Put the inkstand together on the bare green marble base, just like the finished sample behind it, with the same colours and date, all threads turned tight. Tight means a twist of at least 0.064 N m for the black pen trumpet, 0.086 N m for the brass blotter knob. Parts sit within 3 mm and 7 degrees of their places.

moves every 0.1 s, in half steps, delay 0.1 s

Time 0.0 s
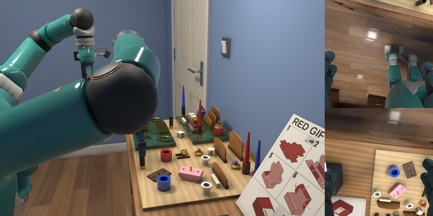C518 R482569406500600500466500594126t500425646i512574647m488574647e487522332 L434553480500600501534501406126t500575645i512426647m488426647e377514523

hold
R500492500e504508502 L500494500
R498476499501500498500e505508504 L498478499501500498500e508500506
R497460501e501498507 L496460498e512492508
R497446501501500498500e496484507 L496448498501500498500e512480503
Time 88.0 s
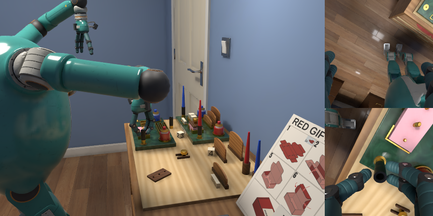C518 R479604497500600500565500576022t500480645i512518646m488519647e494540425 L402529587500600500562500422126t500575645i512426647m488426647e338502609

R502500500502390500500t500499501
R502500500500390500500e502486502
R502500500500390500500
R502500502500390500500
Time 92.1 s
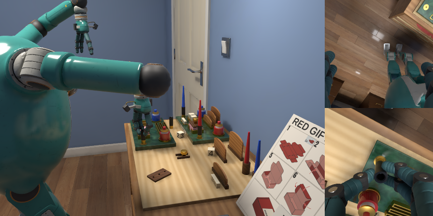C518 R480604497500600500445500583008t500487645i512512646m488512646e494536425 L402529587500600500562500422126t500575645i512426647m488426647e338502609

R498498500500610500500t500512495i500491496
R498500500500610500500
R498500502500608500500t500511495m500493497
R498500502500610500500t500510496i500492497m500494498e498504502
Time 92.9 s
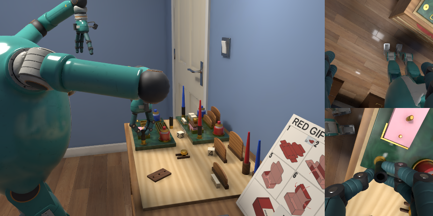C518 R479604497500600500588500548008t500487645i512512646m488512646e494540425 L402529587500600500562500422126t500575645i512426647m488426647e338502609

R500500504500610500500
R500500502500608500500
R502500502500610500500e500506500
R502500502500610500500
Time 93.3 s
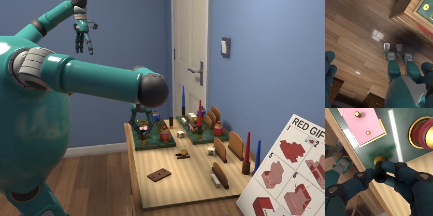C518 R479604498500600500595500468008t500487645i512512646m488512646e493543425 L402529587500600500562500422126t500575645i512426647m488426647e338502609

R502500502500602500500
R502500502500564500500
hold
R502500500500504500500
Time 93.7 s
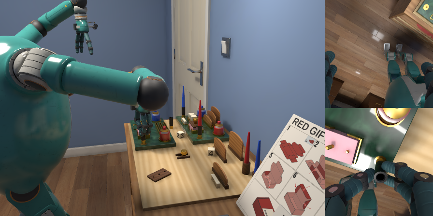C518 R479604498500600500553500415008t500487645i512512646m488512646e493545425 L402529587500600500562500422126t500575645i512426647m488426647e338502609

hold
hold
Rt500508497i500495498m500495498
R500500500500490500500t500503499i500498499m500498499
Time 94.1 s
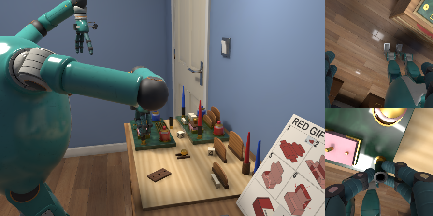C518 R479604498500600500552500414008t500487645i512512646m488512646e493545425 L402529587500600500562500422126t500575645i512426647m488426647e338502609

R500500500500452500500t500499500i500501500m500501500
R500500498500412500500t500498500i500502500m500502500
R500500498500394498500t500497500i500503500m500503500
R500500498500390498500t500496500i500504500m500505500
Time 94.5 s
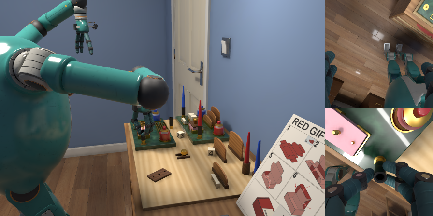C518 R479604498500600500584500445012t500485646i512514646m488514646e493544425 L402529587500600500562500422126t500575645i512426647m488426647e338502609

R500500498500390500500t500494499i500505500m500506500e502482500
R500500498500390502500t500496499m500504500
R500500498500390500500
R500502498500392500500t500499500
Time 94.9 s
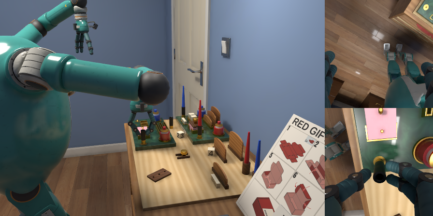C518 R479604498500600500597500525022t500479645i512519646m488519646e493541425 L402529587500600500562500422126t500575645i512426647m488426647e338502609

R500498498502392500500
R502498498500390500500
R502500500500390500500
R502500500500390500500e502486502
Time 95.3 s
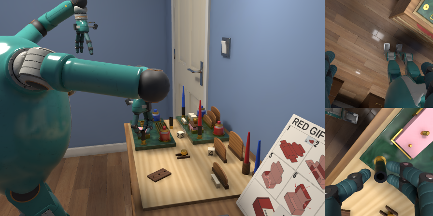C518 R479604497500600500548500588023t500479645i512519646m488519646e494539425 L402529587500600500562500422126t500575645i512426647m488426647e338502609

R502500500500390500500
R502500500500390500500
R502502500500390500500
R502500502500390500500
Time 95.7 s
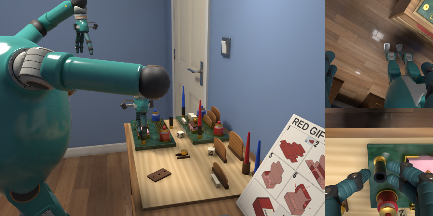C518 R480604497500600500468500595023t500479645i512519646m488519646e494537425 L402529587500600500562500422126t500575645i512426647m488426647e338502609

R502498502500390500500
R500500502500390500500
R500500502500390500500e502486502
R500500502500392502500
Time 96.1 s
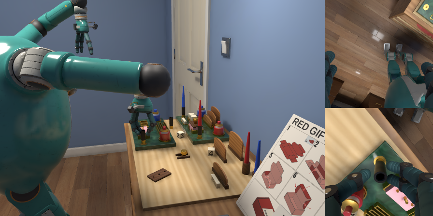C518 R480604498500600500408501540023t500479645i512519646m488519646e494536426 L402529587500600500562500422126t500575645i512426647m488426647e338502609

R500500502502392500500
R500500500502390500500
R500500500500390500500
R498500502500390500500
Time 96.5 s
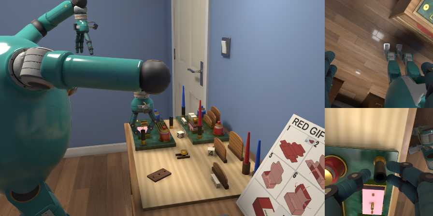C518 R480604498500600500408500460023t500479645i512519646m488519646e494534426 L402529587500600500562500422126t500575645i512426647m488426647e338502609

R498500502500390500500
R498500502502390500500
R498500500502390500500e502488502
R498500500500398500500
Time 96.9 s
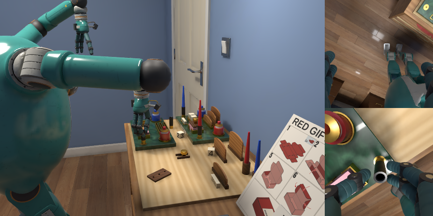C518 R480604498500600500467500405023t500479645i512519646m488519646e495533427 L402529587500600500562500422126t500575645i512426647m488426647e338502609

R500500500500436500500
hold
hold
R500500500500500500500
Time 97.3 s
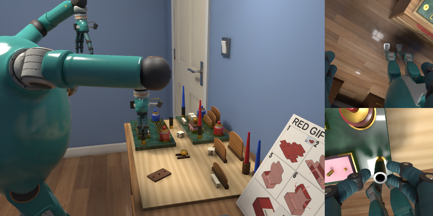C518 R480604498500600500506500400023t500479645i512519646m488519646e495532427 L402529587500600500562500422126t500575645i512426647m488426647e338502609

R500500500
Rt500503500i500497500m500497500
Rt500504500i500496500m500496500
hold
R500500500500502500500t500504500i500496500m500496500
R500500500500510500500t500504500i500496500m500496500
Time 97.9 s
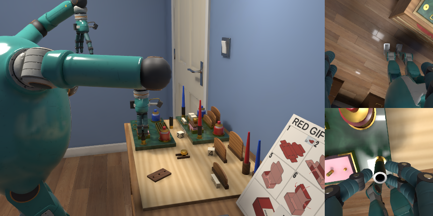C518 R480604498500600500506500400017t500482645i512516646m488516646e495532427 L402529587500600500562500422126t500575645i512426647m488426647e338502609

R500500500500546500500t500504500i500496500m500496500
R500500500500586500500t500504499i500497499m500497499
R502500500498606500500t500512495i500492497m500492497
R502500498498610500500t500516492i500489495m500488495
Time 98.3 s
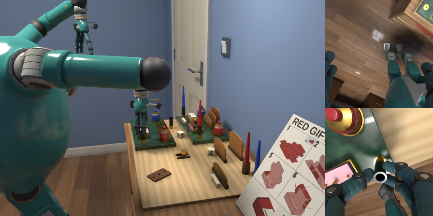C518 R480604498500600500472500404011t500485645i512513646m488513647e495532427 L402529587500600500562500422126t500575645i512426647m488426647e338502609

R502500498500610500500t500516492i500488495m500487495
R500500498500610500500t500517492i500488495m500487494e498500496
R500498498500610500500t500517491i500488494m500486493
R500498498500608500500t500519491i500487495m500485494
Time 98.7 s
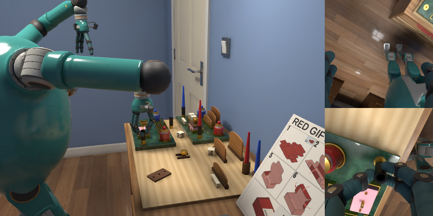C518 R480604498500600500410500456007t500487644i512511645m488512646e495534426 L402529587500600500562500422126t500575645i512426647m488426647e338502609

R500500498498608500500
R498498500498610500500i500487495m500485494
R498498500500610500500
R498500500500610500500
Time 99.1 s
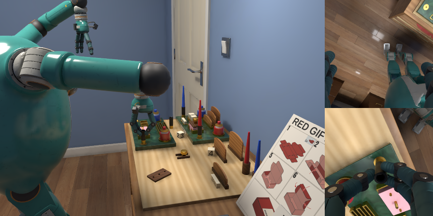C518 R480604498500600499407500536007t500487644i512511645m488512646e494535426 L402529587500600500562500422126t500575645i512426647m488426647e338502609

R498500500500610500500t500517492i500488495m500486494e500502498
R498498500500610500500i500489495
R498498500500610500500t500516493m500487495
R500500500500610500500i500490496
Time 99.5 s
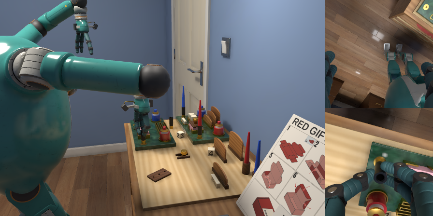C518 R480604497500600500463500593007t500487644i512511645m488512646e494537425 L402529587500600500562500422126t500575645i512426647m488426647e338502609

R500500500498610500500
R500500502498610500500t500515493m500488495
R500500502500610500500t500512495i500492497m500490496
R500500500500610500500t500513494m500489496e500504500
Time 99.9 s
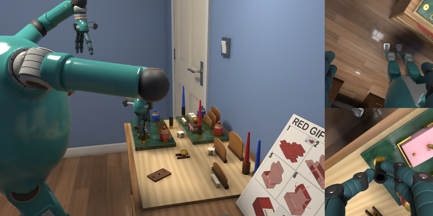C518 R479604497500600500543500590007t500487645i512511646m488512646e494539425 L402529587500600500562500422126t500575645i512426647m488426647e338502609

R500500502500610500500t500514493i500491496
R500500502500610500500t500514494
R500500502500610500500t500513494i500492497
R500500502500610500500
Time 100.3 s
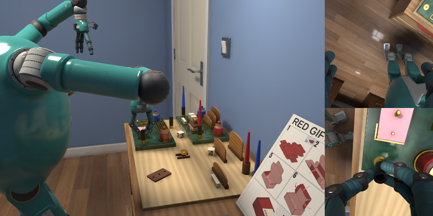C518 R479604498500600500596500529007t500487645i512511646m488512646e494541425 L402529587500600500562500422126t500575645i512426647m488426647e338502609

R500500502498610500500
R500500502498610500500e500506500
R502500500500608500500
R502500500500600500500m500490496
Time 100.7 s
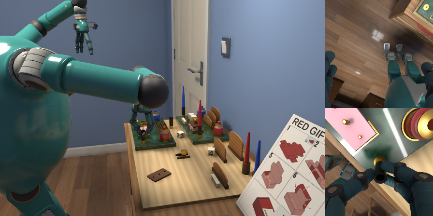C518 R479604498500600500586500449008t500487645i512511646m488512646e493544426 L402529587500600500562500422126t500575645i512426647m488426647e338502609

R500500500500564500500
Rt500510496i500494498m500492497
Rt500508496i500496498m500493497
hold
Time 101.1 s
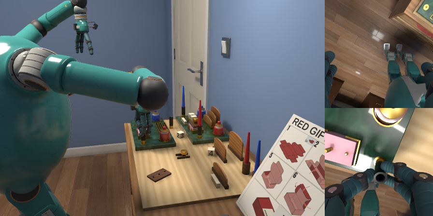C518 R479604498500600500552500415008t500487645i512511646m488512646e493545425 L402529587500600500562500422126t500575645i512426647m488426647e338502609

Rt500506498i500497499m500495498
Rt500502500i500498500m500498500
R500498500500492500500t500499500i500501500m500501500
R500500500500454500500t500498500i500502500m500502500
R498500498500414500500t500497500i500503500m500503500
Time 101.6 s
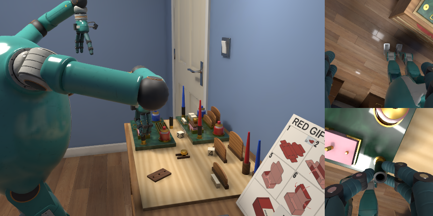C518 R479604498500600500558500419011t500485645i512513646m488513647e493545425 L402529587500600500562500422126t500575645i512426647m488426647e338502609

R498500498500394500500t500496500i500504500m500505500
R500500498502390500500t500495500i500506500m500506500
R500500498500390500500t500497500e504482498
R502500498500392500500t500498500i500503500
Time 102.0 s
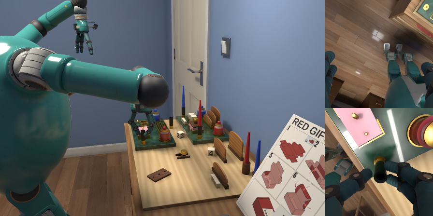C518 R479604498500600500599500484020t500480645i512517646m488518646e493543425 L402529587500600500562500422126t500575645i512426647m488426647e338502609

R502500500500390500500m500501500
R500500498500390500500
R500500498500392500500
R502500498500390500500
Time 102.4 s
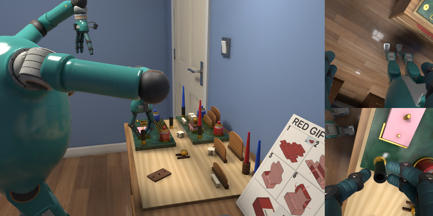C518 R479604498500600500579500561023t500479645i512519646m488520646e494540425 L402529587500600500562500422126t500575645i512426647m488426647e338502609

R502500500500390500500
R502500500500390502500
R502500500500390502500e502484500
R502500500502390500500
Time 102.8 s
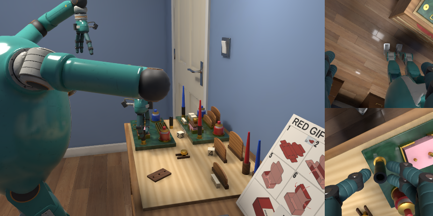C518 R479604497500600500508500600023t500479645i512519646m488520646e494539425 L402529587500600500562500422126t500575645i512426647m488426647e338502609

R502500500502390500500
R502500500500392500500
R502498502500392500500
R500500502500390500500
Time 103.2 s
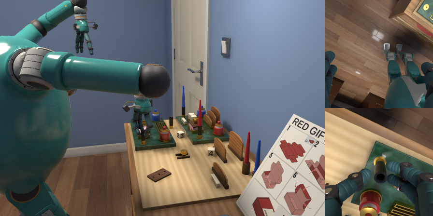C518 R480604497500600500432500574023t500479645i512519646m488520646e494536425 L402529587500600500562500422126t500575645i512426647m488426647e338502609

R500500502502390500500
R500500502502390500500e502488504
R500500502500392500500
R500500502500392500500
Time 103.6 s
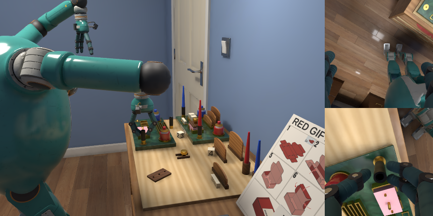C518 R480604498500600500400500500023t500479645i512519646m488520646e494535426 L402529587500600500562500422126t500575645i512426647m488426647e338502609

R500500502502390500500
R500500500502390500500
R498500500500390500500
R498500502500390498500e501488506
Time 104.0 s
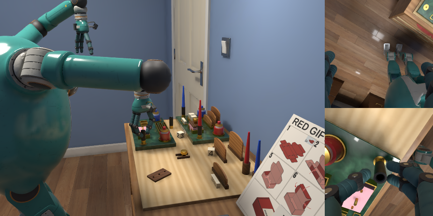C518 R480604498500600500432500426023t500479645i512519646m488520646e495534426 L402529587500600500562500422126t500575645i512426647m488426647e338502609

R498500502502390500500
R498498500502398500500
R498502498500436500500
R500500500
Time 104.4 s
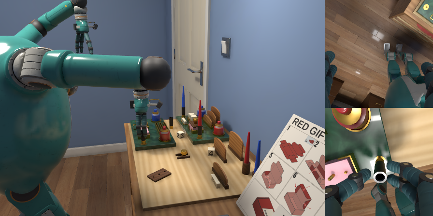C518 R479604498500600500502500400023t500479645i512519646m488520646e495532427 L402529587500600500562500422126t500575645i512426647m488426647e338502609

hold
hold
Rt500504500i500497500m500496500
Rt500505500i500496500m500495500
R500500500500502500500
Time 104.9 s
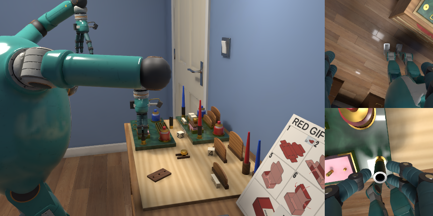C518 R480604498500600500506500400021t500481645i512518646m488518646e495532427 L402529587500600500562500422126t500575645i512426647m488426647e338502609

R500500500500510500500t500505500i500496500m500495500
R500500500500546500500t500504500i500496500m500496500
R502500500500586500500t500501500i500501500m500499500
R502500500500606500500t500506497i500496498m500496498
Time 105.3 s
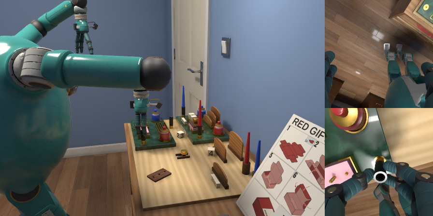C518 R480604498500600500481500402012t500485646i512514646m488514647e495532427 L402529587500600500562500422126t500575645i512426647m488426647e338502609

R502500498498610500500t500514493i500491496m500490495
R502500498498610500500t500518491i500486495m500486494e500502498
R502500498500610500500t500520490i500486494m500486494
R501500496500610500500t500521489i500486494m500486494
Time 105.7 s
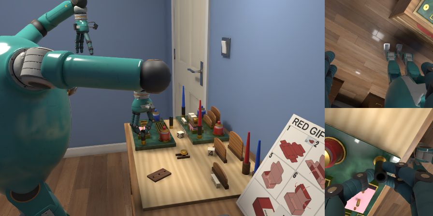C518 R480604498500600500415500447008t500487644i512512645m488511645e495534427 L402529587500600500562500422126t500575645i512426647m488426647e338502609

R500500496500608500500t500521489i500484493m500485494
R500500496498610500500i500485494m500486494
R498498496498610500500t500520490
R498498498500610500500e500502498
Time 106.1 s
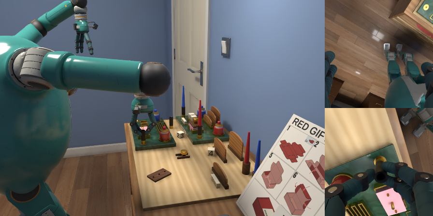C518 R480604498500600500403500526007t500488644i512512645m488511645e494535426 L402529587500600500562500422126t500575645i512426647m488426647e338502609

R498500498500610500500
R496500499500610502500t500519491i500486494m500487495
R496500499500610502500
R496498500500608500500
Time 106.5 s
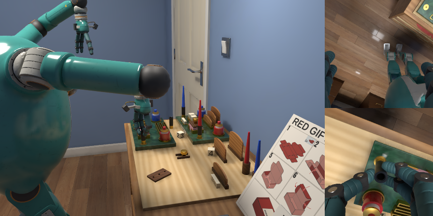C518 R480605497500600500454500589007t500488644i512512645m488511645e494537425 L402529587500600500562500422126t500575645i512426647m488426647e338502609

R496500500498608500500t500518491m500488495
R496500502498610500500e500504502
R496500502500610500500t500516492i500487495m500489495
R498500502500610500500i500488495
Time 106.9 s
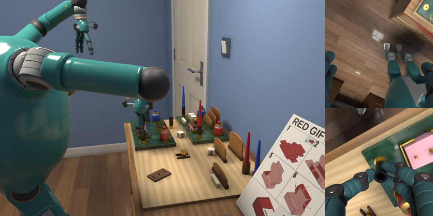C518 R479605497500600500534500594007t500488645i512512645m488511645e494538425 L402529587500600500562500422126t500575645i512426647m488426647e338502609

R498500502500610500500
R499500504500610500500m500490496
R499498504500610500500
R500500504500610500500e500506502
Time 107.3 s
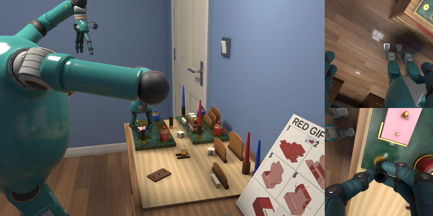C518 R479605497500600500592500539007t500488645i512512645m488511645e493541425 L402529587500600500562500422126t500575645i512426647m488426647e338502609

R500500504500610500500
R502498504500610500500
R502500504500610500500
R502500504500610500500
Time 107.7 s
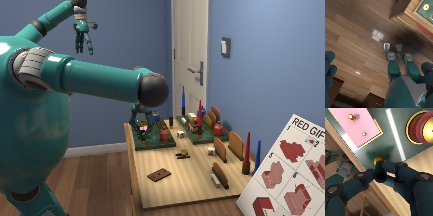C518 R479605498500600500591500458007t500488645i512512645m488511646e493543425 L402529587500600500562500422126t500575645i512426647m488426647e338502609

R504500501498602500500
R504500501498564500500
hold
R502498500
